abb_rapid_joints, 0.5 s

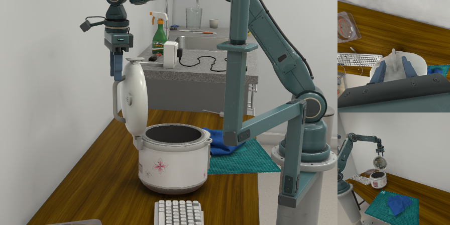R joints -19 31 70 1 78 -27, 504 172 1108, 2 0 -100, 71 -70 1, 44. Camera -334 1418 1444, 45 -85 -28, -88 -48 2
MoveAbsJ [-19.0,31.4,69.6,0.8,78.0,-27.3], vmax, fine, tool0;
g_MoveTo 43.8;

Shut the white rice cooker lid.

MoveAbsJ [-19.0,32.8,72.6,0.7,74.6,-27.2], vmax, fine, tool0;
g_MoveTo 5.2;
